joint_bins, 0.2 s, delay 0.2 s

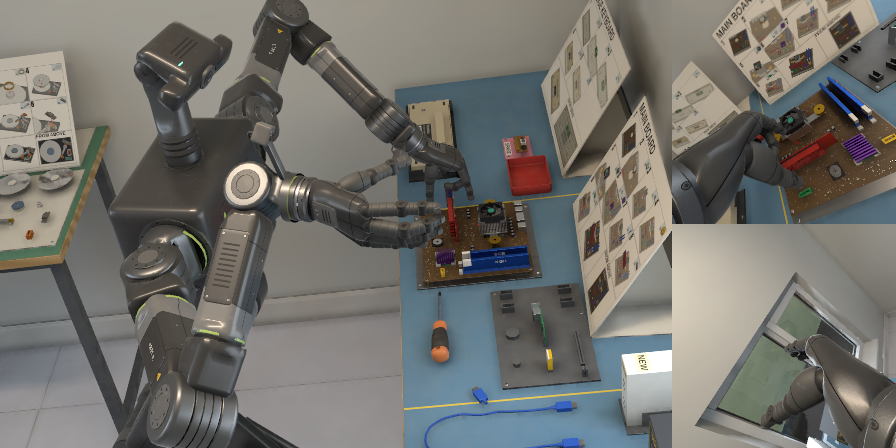R joints 94 61 -43 129 -140 90 -33, 455 -266 652, 87 49 1, 49 -87 -5, 96, tips 15 -12 123, 21 106 124, 4 106 125, -13 107 122, -28 104 102. L joints 31 102 -66 125 31 -35 76, 325 457 109, 1 1 -100, -97 -23 -1, 48, tips 15 -5 127, 20 -91 128, 5 -45 100, -10 -40 66, -22 -39 59. Torso joints 351. Base. Camera 751 -1354 1435, -29 76 -59, 96 24 -16

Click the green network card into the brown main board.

128 128 128 128 128 128 128 255 128 128 128 128 128 128 128 128 128 128 128 128 128 128 128 128 128 128 128 128 128 128 192 128 128 128 128 128 128 129 128 126 128 128 128 128 128 128 128 128 128 128
